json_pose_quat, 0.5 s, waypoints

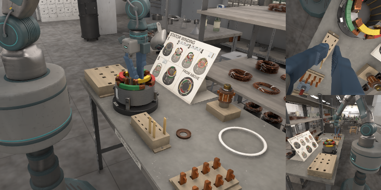R 298 -378 226, 2 1 -100, 100 -8 2, 13. Base. Camera -292 -941 567, 65 60 -46, 68 -74 0
{"arm": {"position": [0.298, -0.378, 0.226], "rotation": [0.002, 0.735, 0.678, 0.010], "gripper": 0.013}, "base": [0.000, 0.000, 0.000]}

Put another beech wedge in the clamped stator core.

{"arm": {"position": [0.252, -0.475, 0.186], "rotation": [0.004, 0.801, 0.598, 0.002], "gripper": 0.014}, "base": [0.000, 0.001, 0.000]}
